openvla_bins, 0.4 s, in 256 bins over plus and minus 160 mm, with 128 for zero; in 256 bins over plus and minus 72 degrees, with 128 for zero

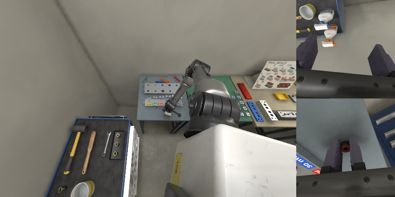R 182 146 944, 0 50 86, -34 81 -47, 17. L -326 530 -25, 0 51 86, -32 82 -48, 94. Base. Head -71 60. Camera 920, 0 -51 -86

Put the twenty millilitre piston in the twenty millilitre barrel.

110 64 108 128 111 100 34 128 128 128 128 128 128 255 128 128 128 128 128
